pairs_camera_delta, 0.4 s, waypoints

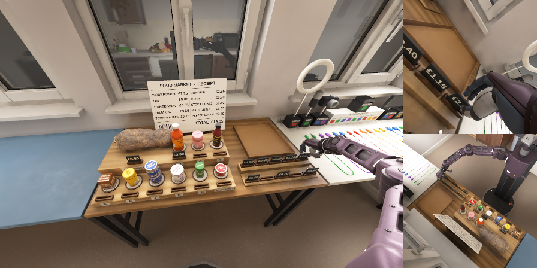R 531 96 682, 20 68 70, -12 -70 71, 17, tips 13 24 104, 20 54 106, 5 54 105, -8 34 56, -18 33 50. Base. Head -8 40. Camera 610, 0 -76 -65

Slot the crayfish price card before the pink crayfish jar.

position x=-1 y=+11 z=+11 grip=-15 thumb thumb_x=+0 thumb_y=+7 thumb_z=+0 index index_x=+0 index_y=-10 index_z=+0 middle middle_x=+0 middle_y=-8 middle_z=+0 ring ring_x=+0 ring_y=+0 ring_z=+0 little little_x=+1 little_y=+0 little_z=-1 | base forward=+0 left=+0 turn_left=+0.0
